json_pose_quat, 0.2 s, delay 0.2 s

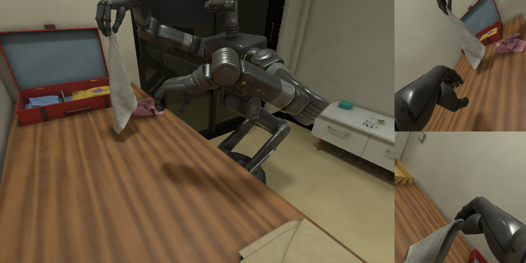R 624 11 392, 39 19 -90, 81 39 43, 0, tips 16 39 125, 22 54 126, 3 49 127, -13 47 121, -28 49 109. L 544 292 193, 21 -27 -94, -58 74 -34, 36, tips 15 -21 124, 21 -72 125, 4 -72 125, -12 -73 122, -27 -75 109. Base. Camera 810 853 471, -47 -73 -51, -84 54 0
{"right": {"position": [0.624, 0.011, 0.392], "rotation": [0.118, 0.518, 0.826, 0.187], "gripper": 0.000, "thumb": [0.016, 0.039, 0.125], "index": [0.022, 0.054, 0.126], "middle": [0.003, 0.049, 0.127], "ring": [-0.013, 0.047, 0.121], "little": [-0.028, 0.049, 0.109]}, "left": {"position": [0.544, 0.292, 0.193], "rotation": [0.057, -0.324, 0.930, -0.165], "gripper": 0.036, "thumb": [0.015, -0.021, 0.124], "index": [0.021, -0.072, 0.125], "middle": [0.004, -0.072, 0.125], "ring": [-0.012, -0.073, 0.122], "little": [-0.027, -0.075, 0.109]}, "base": [0.000, 0.000, 0.000]}

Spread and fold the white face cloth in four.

{"right": {"position": [0.620, 0.011, 0.392], "rotation": [0.114, 0.500, 0.838, 0.189], "thumb": [0.017, 0.057, 0.119], "index": [0.021, 0.045, 0.123], "middle": [0.004, 0.043, 0.124]}, "left": {"position": [0.549, 0.292, 0.193], "rotation": [0.044, -0.324, 0.931, -0.164]}}
